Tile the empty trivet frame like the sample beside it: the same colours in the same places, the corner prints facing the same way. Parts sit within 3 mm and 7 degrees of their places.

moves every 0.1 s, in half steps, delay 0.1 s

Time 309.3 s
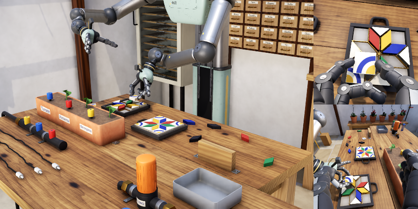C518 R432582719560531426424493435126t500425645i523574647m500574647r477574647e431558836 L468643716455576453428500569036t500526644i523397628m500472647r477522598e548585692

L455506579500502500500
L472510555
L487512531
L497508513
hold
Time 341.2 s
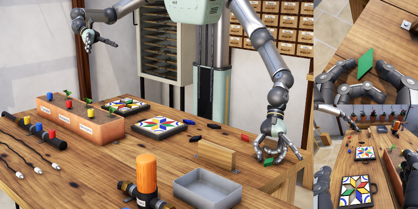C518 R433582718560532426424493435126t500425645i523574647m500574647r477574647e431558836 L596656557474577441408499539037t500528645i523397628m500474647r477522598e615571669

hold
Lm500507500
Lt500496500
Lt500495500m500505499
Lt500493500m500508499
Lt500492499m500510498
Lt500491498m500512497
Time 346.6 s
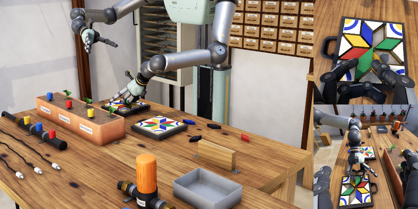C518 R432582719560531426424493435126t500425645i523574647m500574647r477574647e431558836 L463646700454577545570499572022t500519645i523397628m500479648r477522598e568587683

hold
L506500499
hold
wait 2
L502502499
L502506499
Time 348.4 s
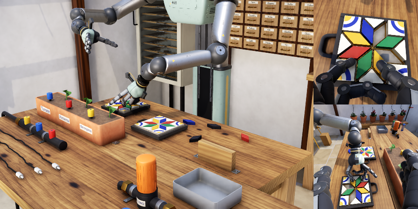C518 R432582719560531426424493435126t500425645i523574647m500574647r477574647e431558836 L463648699454577545570499572042t500531644i523397628m500471648r477522598e568587683

Lt500497501
hold
hold
hold
hold
L511484495500498500500
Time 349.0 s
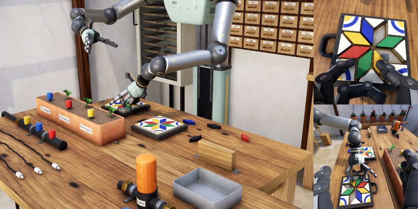C518 R432582719560531426424493435126t500425645i523574647m500574647r477574647e431558836 L463648699454577545570499572037t500528645i523397628m500473647r477522598e568587683

L523470488500496500500
L551472472498490501500
L576480455497484499500e584494475
L592486447499484498500e597482466
L595490445499484498500e597480475
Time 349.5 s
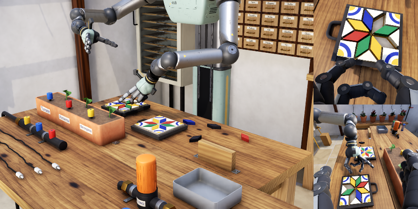C518 R432582719560531426424493435126t500425645i523574647m500574647r477574647e431558836 L478642690451578538561500579037t500528645i523397628m500473647r477522598e586586678

L593496448499484498500
L592496447499482498500
L590498448499482498500
L590498448499484498500
L594500446499484498500
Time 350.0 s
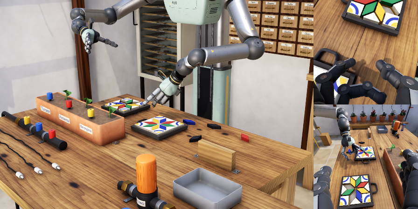C518 R432582719560531426424493435126t500425645i523574647m500574647r477574647e431558836 L504642675447579529548500588037t500528645i523397628m500473647r477522598e612579677

L592500447499482498500
L593502448499482498500e573468515
L590506448499482498500e565470518
L586512449499484498500
L575518458499486498500
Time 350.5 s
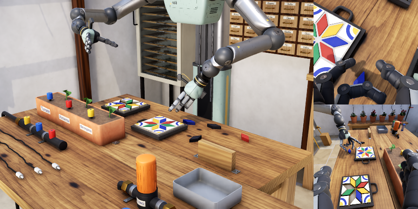C518 R433582718560531426424493435126t500425645i523574647m500574647r477574647e431558836 L528643660444580520533500595037t500528645i523397628m500473647r477522598e632569680

L549524473499490498500
L523526488
L505516497
hold
hold
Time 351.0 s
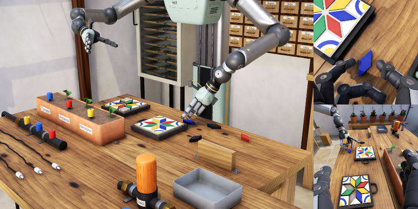C518 R433582718560532426424493435126t500425645i523574647m500574647r477574647e431558835 L535649655444581517528500596037t500528645i523397628m500473647r477522598e635568682

hold
hold
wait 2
L500498504
hold
hold
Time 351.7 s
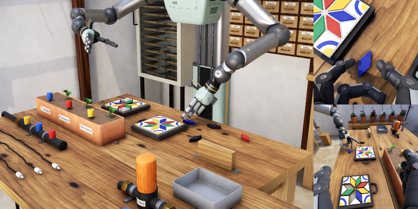C518 R433582718560532426424493435126t500425645i523574647m500574647r477574647e431558836 L535648656444581517529500596037t500528645i523397628m500473647r477522598e636568682

hold
L503510501
L503520501
L501522502498498501500
L501522502
L501518502
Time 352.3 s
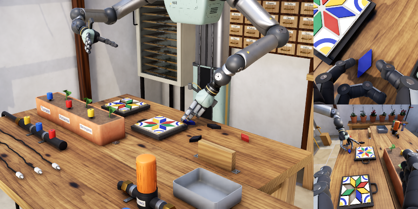C518 R433582718560532426424493435126t500425645i523574647m500574647r477574647e431558836 L535653656443581516528500596037t500528645i523397628m500473647r477522598e635570683

L500512500
L501506502
hold
hold
hold
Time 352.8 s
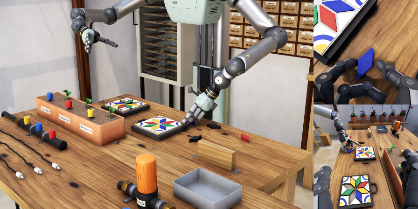C518 R433582718560532426424493435126t500425645i523574647m500574647r477574647e431558836 L535655656443581516528501596037t500528645i523397628m500473647r477522598e634571683

Lt500492500m500509500
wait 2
Lt500496500
Lt500495499m500504499
Lt500493499m500506498
Lt500491498m500508497
Lt500490497m500509496
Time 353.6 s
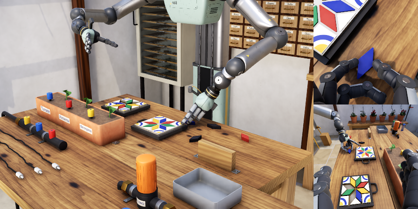C518 R433582718560532426424493435126t500425645i523574647m500574647r477574647e431558836 L535655656443581516528501596023t500520646i523397628m500479647r477522598e634571683

Lm500511496
Lt500491496m500513496
hold
hold
L499480503
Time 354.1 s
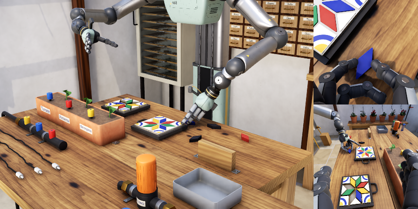C518 R433582718560532426424493435126t500425645i523574647m500574647r477574647e431558836 L535655656443581516528500596022t500519645i523397628m500479647r477522598e634571683

L495460507500498500500
L475452526500488500500
L452450547500476500500
L435462562500470500500
L428476570500466500500
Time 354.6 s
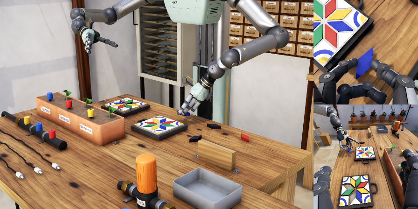C518 R433582718560532426424493435126t500425645i523574647m500574647r477574647e431558836 L525644665442581507512500599022t500519644i523397628m500479647r477522598e636573687

L426488571500466500500
L424490572498464501500
L425492569498464501500
L428496570498466501500
L432498566498470501500e449550564
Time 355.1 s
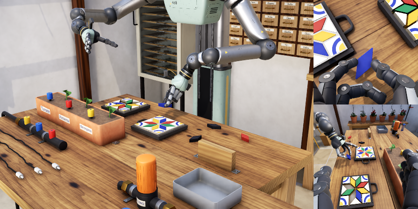C518 R433582718560532426424493435126t500425645i523574647m500574647r477574647e431558835 L504642683442581487479500598022t500519644i523397628m500479647r477522598e624590704

L441498557498472501500e454534541
L445496550500474500500e453522504
L448498549500474500500e442508456
L448500549498474501500e420502431
L452502547498474501500e396500432
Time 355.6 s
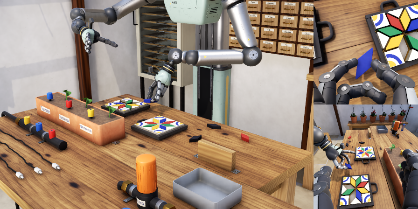C518 R432582719560531426424493435126t500425645i523574647m500574647r477574647e431558835 L488641698448581473455500589022t500519644i523397628m500479647r477522598e608596701

L449502550498472501500e369496436
L448502551500472500500e348488447
L445504555500472500500
L440506558498470501500
L455510543498478501500
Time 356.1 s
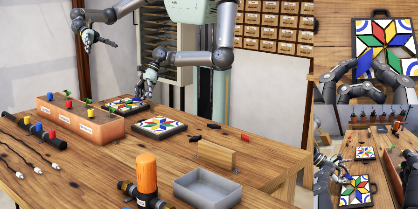C518 R432582719560531426424493435126t500425645i523574647m500574647r477574647e431558836 L472643712456581460433500574022t500519644i523397628m500479647r477522598e567591690

L478512522500488500500
L496510511
hold
L504498500500500500500
hold
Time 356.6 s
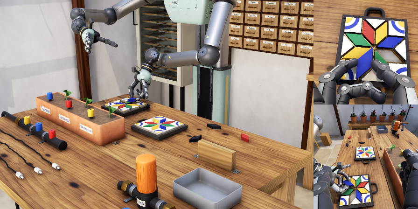C518 R433582719560531426424493435126t500425645i523574647m500574647r477574647e431558836 L469646715459581458429500570022t500519644i523397628m500479647r477522598e561591693

hold
L498504505500498500500
L497506508500494500500
L499506507
L500506504500498500500
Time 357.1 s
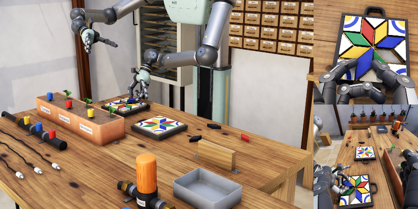C518 R432582719560531426424493435126t500425645i523574647m500574647r477574647e431558836 L468647716460581457427501568022t500519644i523397628m500479647r477522598e558592695

L503506501
L503504501
hold
hold
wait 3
L504496498
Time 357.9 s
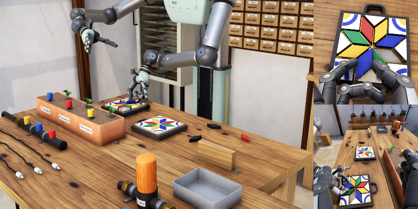C518 R432582719560531426424493435126t500425645i523574647m500574647r477574647e431558836 L468648716460581457427501568022t500519644i523397628m500479647r477522598e559593697

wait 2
L504498500
hold
Lt500509500m500496500
Lt500513500m500493500
Lt500512499m500492500
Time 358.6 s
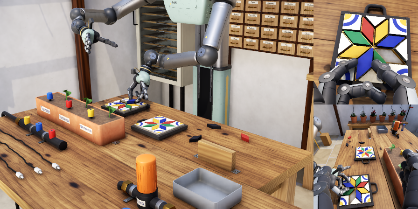C518 R432582719560531426424493435126t500425645i523574647m500574647r477574647e431558836 L468648716460581457427501568029t500524644i523397628m500477647r477522598e559592696

Lt500510500
Lt500502500m500499500
Lt500498501m500502500
hold
hold
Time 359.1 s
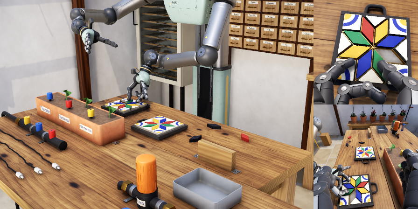C518 R432582719560531426424493435126t500425645i523574647m500574647r477574647e431558836 L468648716460581457427501568039t500529645i523397628m500473647r477522598e559592696

Lm500501499
Lt500499500
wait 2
L510484493500498500500
L522472482500492500500
L547474460500484500500e485454431
L569480441498478501500e501444414
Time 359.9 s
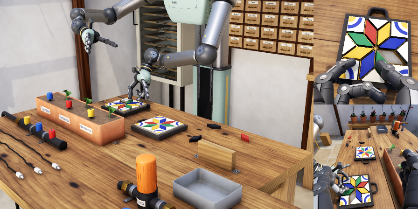C518 R432582719560531426424493435126t500425645i523574647m500574647r477574647e431558836 L471645713462581455424500565037t500528645i523397628m500474646r477522598e556586687

L580486428498474501500e519446418
L585490428500472500500
L585492430500472500500
L582494432500472500500
L583496429500470500500
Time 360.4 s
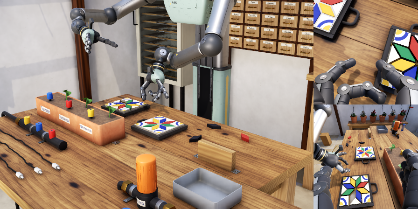C518 R432582719560531426424493435126t500425645i523574647m500574647r477574647e431558836 L493642694473580447411500545037t500528645i523397628m500474646r477522598e563572668

L582496432498472501500e560476463
L581496430497474499500
L583498429499472498500
L584498431500472500500
L582498432498472501500e583492491
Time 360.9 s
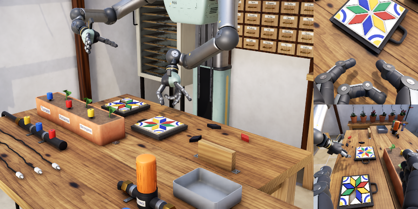C518 R432582719560531426424493435126t500425645i523574647m500574647r477574647e431558836 L515642674489580441402500519037t500528645i523397628m500474646r477522598e581566659

L581498430498472501500e589496499
L581500430499474498500e593504511
L581500430499474498500e594510522
L583498429498472501500e592514532
L581500430498472501500e585522544
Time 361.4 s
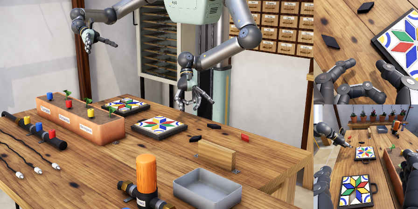C518 R433582718560531426424493435126t500425645i523574647m500574647r477574647e431558836 L538642654504580440400500493037t500528645i523397628m500474646r477522598e607567663

L577500432497474499500e571528551
L578500429497472499500e552534554
L575500431498474501500e534542559
L572502434498474501500e524552569
L567502437497476499500e515556578
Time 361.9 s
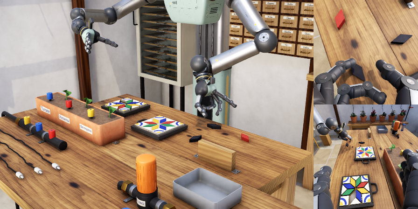C518 R433582718560531426424493435126t500425645i523574647m500574647r477574647e431558836 L561642633521580443406500466037t500528645i523397628m500474646r477522598e622577680

L565504438497476499500e507556584
L568506439498476501500e500550579
L569508438498476501500e488544564
L569512436497476499500e469540549
L554520448497480499500e458534537
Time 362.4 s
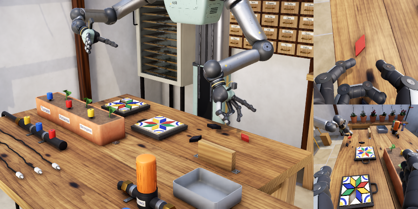C518 R433582719560532426424493435126t500425645i523574647m500574647r477574647e431558836 L582644615534579449416501445037t500528645i523397628m500474646r477522598e621590700

L528526472498488501500e462526526
L508522489e475518517
hold
hold
hold
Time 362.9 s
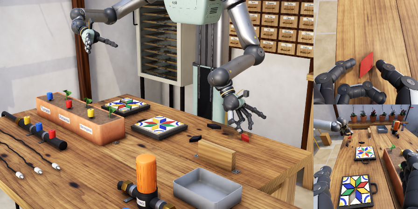C518 R433582718560531426424493435126t500425645i523574647m500574647r477574647e431558836 L586648611537579451419501441037t500528645i523397628m500474646r477522598e616594704

hold
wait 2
L498500501
hold
hold
L501498502
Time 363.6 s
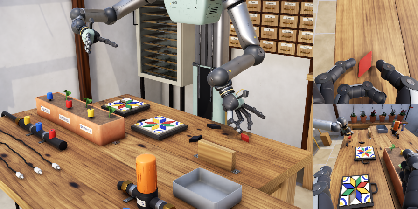C518 R433582718560531426424493435126t500425645i523574647m500574647r477574647e431558836 L585648611537579450419500441037t500528645i523397628m500474646r477522598e615594704

hold
L501500502
L503508501
L503520501
L501524502
L501522502
L501518502
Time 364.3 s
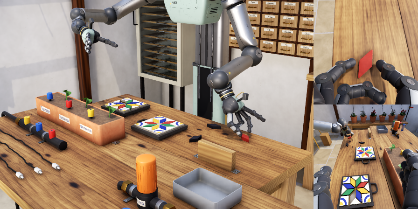C518 R433582718560532426424493435126t500425645i523574647m500574647r477574647e431558836 L586653611537579450419500441037t500528645i523397628m500474646r477522598e612597708

L501514502
L501508502
hold
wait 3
L503498501
L505498502
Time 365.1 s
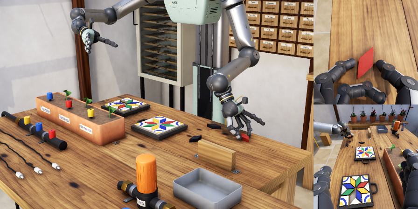C518 R433582718560531426424493435126t500425645i523574647m500574647r477574647e431558836 L586655611537579450419500441037t500528645i523397628m500474646r477522598e611597709

hold
hold
hold
Lt500491500m500508500
hold
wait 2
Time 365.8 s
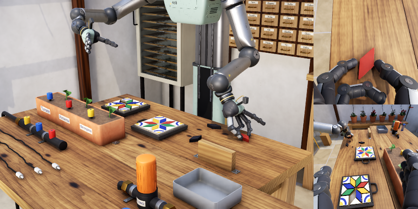C518 R433582718560531426424493435126t500425645i523574647m500574647r477574647e431558836 L586655611537579450419500441025t500522645i523397628m500480647r477522598e611597709

Lt500495500m500505500
Lt500494499m500507500
Lt500493498m500509499
Lt500492497m500511498
Lt500491496m500512496
Lt500491496
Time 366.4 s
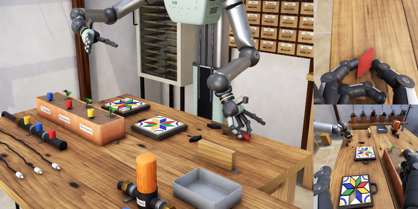C518 R433582719560531426424493435126t500425645i523574647m500574647r477574647e431558836 L586655611537579450419500441022t500520645i523397628m500480648r477522598e611597709

hold
hold
L499482503
L493464508501504502500
L476458523501518502500
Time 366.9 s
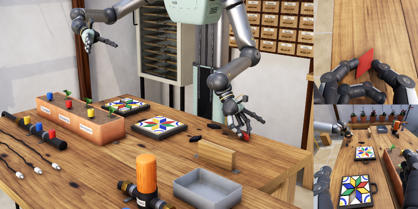C518 R432582718560531426424493435126t500425645i523574647m500574647r477574647e431558836 L585652612536579450419500442022t500519644i523397628m500480648r477522598e613596708

L460460540500530500500
L449470550500534500500e540488518
L447480549500536500500e531494527
L448488549500536500500e522500538
L448492549500536500500e515502544
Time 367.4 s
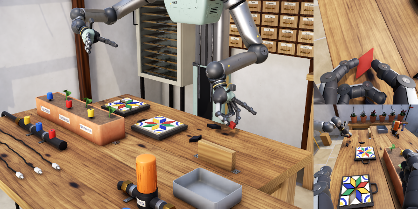C518 R433582719560531426424493435126t500425645i523574647m500574647r477574647e431558836 L571645624518579441404500471022t500519644i523397628m500480648r477522598e623594714

L447494547501536502500e514502545
L447494549501536502500
L448494549498536501500
L448494549498538501500
L448496549501538502500
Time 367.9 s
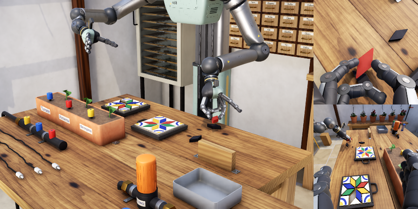C518 R433582719560531426424493435126t500425645i523574647m500574647r477574647e431558835 L555643638495579438400500509022t500519644i523397628m500480648r477522598e627594725

L448496549501536502500e509496531
L448498549501536502500e511494521
L449498546500536500500
L449496546500536500500
L447498547501536502500
